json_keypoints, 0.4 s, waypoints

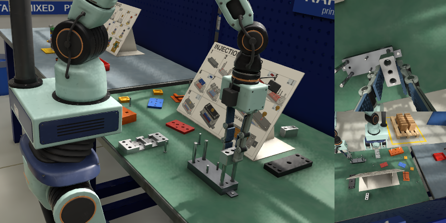R 310 -299 119, -1 0 -100, 1 -100 0, 27. Base. Camera -287 -876 548, 52 76 -39, 84 -53 8
{"arm": {"points": [311.1, -299.3, 239.0, 309.9, -275.5, 119.1, 310.4, -322.7, 119.0]}, "base": [0.0, 0.0, 0.000]}

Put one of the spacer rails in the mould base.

{"arm": {"points": [311.0, -299.0, 229.9, 310.0, -288.7, 109.9, 310.2, -309.0, 109.9]}}
